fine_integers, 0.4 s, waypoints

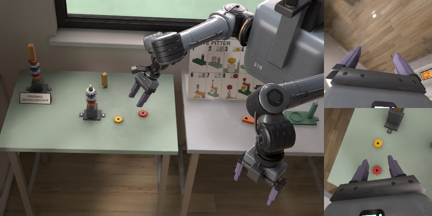R 334 -456 92, 51 -12 -85, -23 -97 0, 55. L 593 245 460, 0 0 -100, 0 100 0, 94. Base. Camera 1263 458 1390, -54 -44 -72, -69 72 7
33425,-45613,9167,29475,-3405,8287,5548,59274,24492,46041,1,31410,-6,9400,0,0,0

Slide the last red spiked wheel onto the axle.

31552,-43480,4204,29715,-2516,8367,5548,59297,24491,46066,1,31406,-3,9400,-4,3,0
